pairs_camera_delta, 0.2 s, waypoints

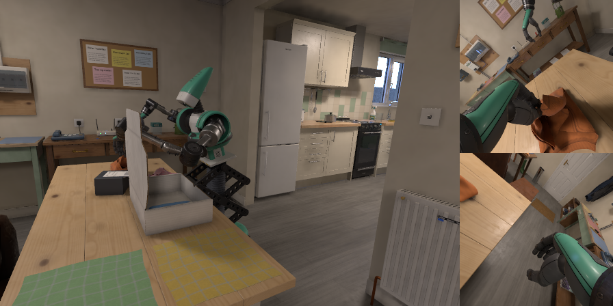R -624 -137 1719, -2 98 21, -88 8 -46, 34, tips 15 22 125, 21 71 125, 4 71 125, -12 71 122, -27 73 110. L -544 6 1325, -14 90 40, 45 42 -79, 0, tips 13 -40 124, 22 -50 126, 2 -49 125, -13 -47 122, -28 -49 109. Base. Camera 1205, 3 -98 -21

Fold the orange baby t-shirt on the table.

R: position x=+0 y=+1 z=+0 rotation rx=+0.1 ry=+0.0 rz=+0.1 grip=+1 thumb thumb_x=+0 thumb_y=-1 thumb_z=-1 index index_x=+0 index_y=+1 index_z=+0 little little_x=+0 little_y=+0 little_z=+0 | L: position x=+10 y=+34 z=-12 rotation rx=+0.4 ry=+0.0 rz=+0.2 grip=+1 thumb thumb_x=+8 thumb_y=-38 thumb_z=-20 index index_x=-3 index_y=+24 index_z=-12 middle middle_x=+3 middle_y=+10 middle_z=-6 little little_x=+0 little_y=+0 little_z=+0 | base forward=+0 left=-1 turn_left=+0.0
